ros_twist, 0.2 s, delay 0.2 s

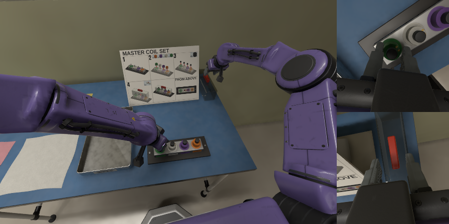R 742 -393 142, 56 -4 -83, -7 -100 0, 43. L 392 -37 81, 22 -23 -95, -73 -68 0, 32. Base. Head -12 50. Camera 125 -17 603, 63 -13 -77, -21 -98 0

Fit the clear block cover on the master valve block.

right_twist: {linear: {x: 0.027, y: -0.004, z: -0.041}, angular: {x: 0.00, y: 0.00, z: 0.00}}
right_gripper: {position: 0.043}
left_twist: {linear: {x: 0.052, y: 0.074, z: 0.097}, angular: {x: 0.00, y: 0.00, z: 0.00}}
left_gripper: {position: 0.032}
cmd_vel: {linear: {x: 0.000, y: 0.000}, angular: {z: 0.00}}
head: {pan: 0.00, tilt: 0.00}
